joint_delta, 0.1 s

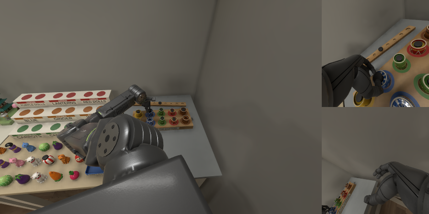R joints -4 50 -47 136 15 -18 111, 308 -3 148, -8 99 -14, 97 4 -25, 55, tips 12 6 104, 20 73 106, 6 73 105, -9 34 55, -18 32 50. L joints -51 35 58 108 47 -66 42, 207 621 70, 8 -19 -98, -41 -90 14, 10, tips 14 -23 91, 15 -54 92, 6 -37 56, -8 -35 50, -18 -34 45. Torso joints 752. Base. Head 69 44. Camera 80 78 627, 26 67 -69, 93 -36 0

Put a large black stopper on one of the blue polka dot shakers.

Rt500500500i500500500m500499500r500500499l500500500 L503499495496496505499490t500497498i501504498m500500500r500500500l500500500
